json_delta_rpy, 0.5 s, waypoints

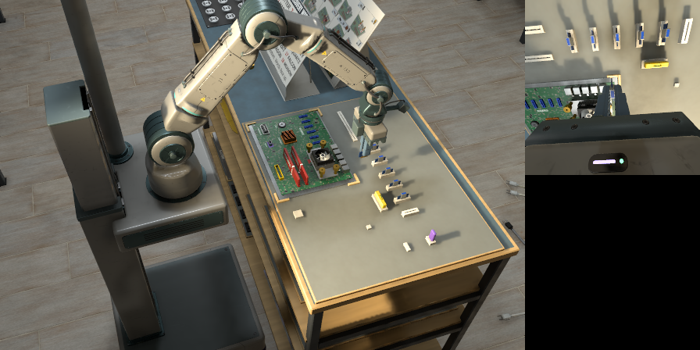R 585 -80 131, 1 0 -100, -1 -100 0, 7. Base. Camera -25 -1017 1257, 20 63 -75, 95 -32 -1

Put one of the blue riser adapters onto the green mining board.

{"arm": {"position": {"x": -65.1, "y": 148.2, "z": -16.0}, "rotation": {"roll": 0.2, "pitch": 0.0, "yaw": 0.7}, "grip": 0.00}}
